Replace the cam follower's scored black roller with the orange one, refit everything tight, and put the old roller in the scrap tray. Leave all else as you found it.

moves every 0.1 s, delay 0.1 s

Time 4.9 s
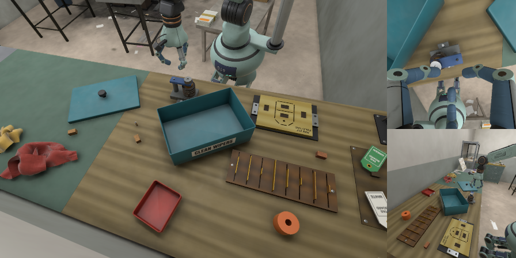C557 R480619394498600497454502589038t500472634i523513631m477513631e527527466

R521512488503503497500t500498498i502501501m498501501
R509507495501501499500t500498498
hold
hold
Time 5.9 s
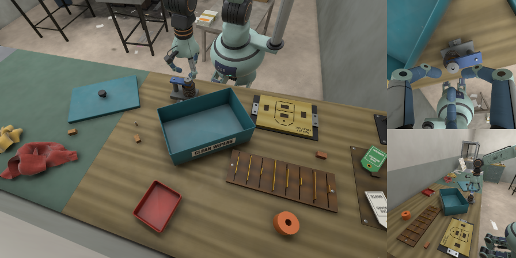C557 R486622391500600500457500590041t500471632i525514632m475514632e526528462

R498522502
R499522501
R500518500
R500512500500500500500
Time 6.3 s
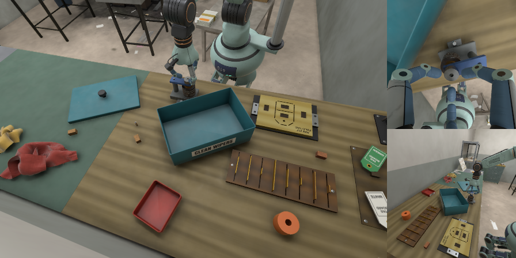C557 R485632392501600500457500590041t500471632i525514632m475514632e525530460

R501506500
hold
R500500500
hold
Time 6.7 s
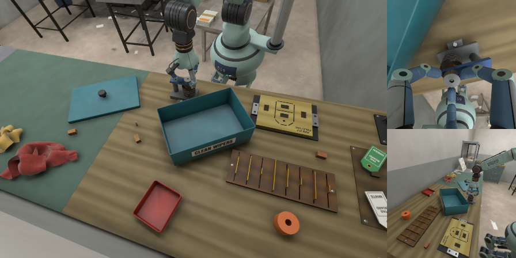C557 R486634392501600500457500590041t500471632i525514632m475514632e524530459

Rt500506500i496498500m504498500
hold
Ri496498500m504498500
Rt500503500i496497500m504497500
Rt500502500i496497500m504497500
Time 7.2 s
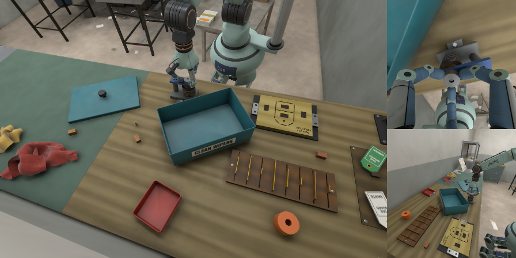C557 R486634392501600500457500590031t500477633i520512632m480512632e524530459

Rt500503500i496497500m504497500
Rt500498500i501500500m504498500
Rt500503497i494497496m506497496
Rt500512492i482490487m517491487
Rt500516490i478488483m521488483
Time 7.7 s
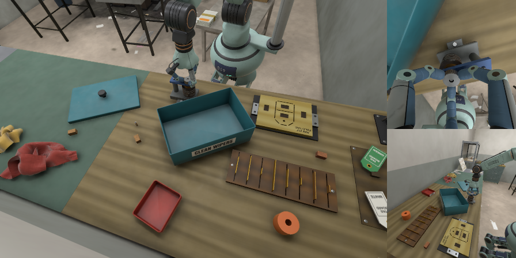C557 R486634392501600500457500590025t500479631i518510632m483510632e524530459

R500500500500496500500m520489484
R500499500500477500500t500515491i479487483m521488483
R500499500500461500500t500514492i480488485m520489485
R500499500500471500500t500515491i479487483m522489483
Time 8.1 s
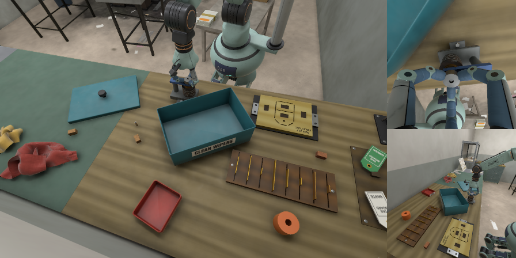C557 R485634392501600500431501572024t500479631i517511632m483509632e524530459

R501500500500489500500t500517489i477486480m524487480
hold
Rt500514491i480488484m520489484
R500500500500497500500t500517489i477485480m524487480
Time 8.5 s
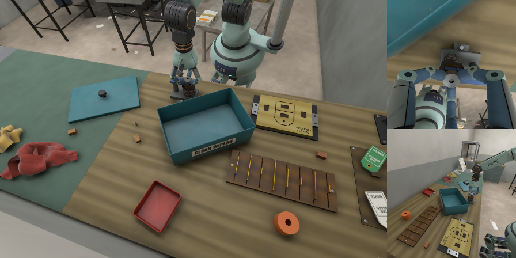C557 R485634392501600500424501565024t500480631i517511632m483510632e524530459

R500500500500479500500t500519487i475484476m526486476
R501500500500459500500i475484477m526486477
R501499500500451500500t500515490i479487482m522489482
R501499500500450500500t500517489i477485480m524487480
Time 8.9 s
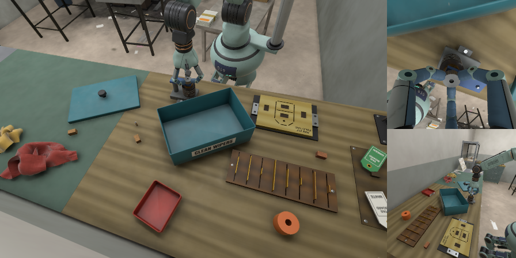C557 R485634392501600500402501520024t500480631i517511632m483510632e524530459

R501500500500449500500t500519487i475484476m526486476
R501500500500449500500t500519486i474483474m527485474
R501499500500449500500
R501499500500449500500
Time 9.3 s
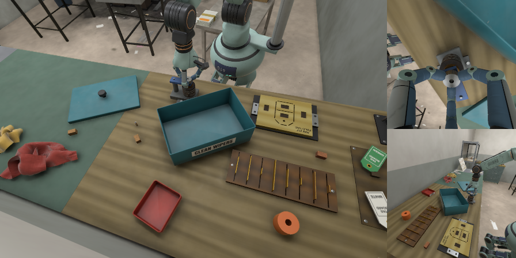C557 R485634392501600500416501446024t500480631i517511632m483510632e524530459

R501499500500449500500
R501499500499449500500
R501499500499449500500
R501499500500450500500
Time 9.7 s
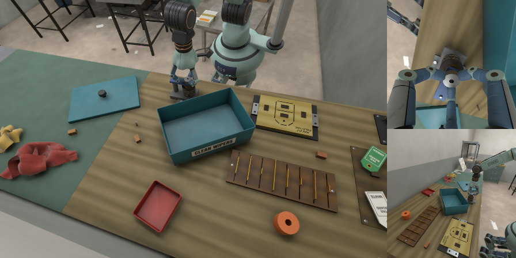C557 R485634392501600500478500403024t500480631i517511632m483510632e524530459

R501499500500449500500
R501499500500449500500
R501499500500450500500
R501499500499449500500m528486475
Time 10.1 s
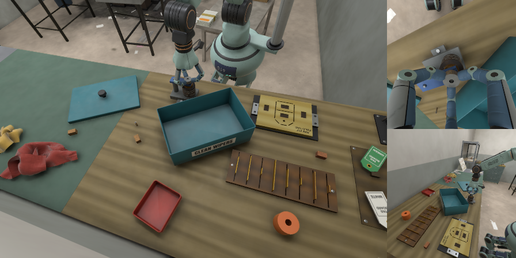C557 R485634392501600501552500415024t500480631i517511632m483510632e524530459

R501499500499449500500
R501499500500449500500
R501499500500449500500
R501499501500449500500
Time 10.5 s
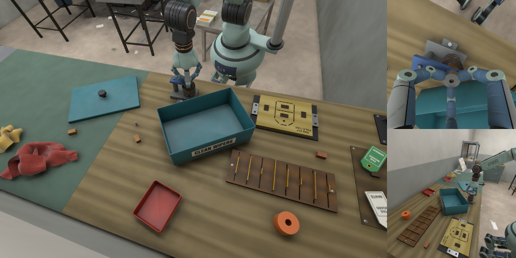C557 R485634392501600500597499475024t500480631i517511632m483510632e524530459

R500499501500449500500
R500499500500450499500
R500499500500449499500
R500499500500452500500
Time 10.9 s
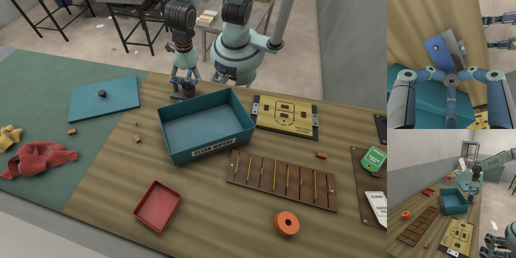C557 R486634392501600500586499550024t500480631i517511632m483510632e524530459

R500499501500471500500
R500499501500490500500
hold
hold
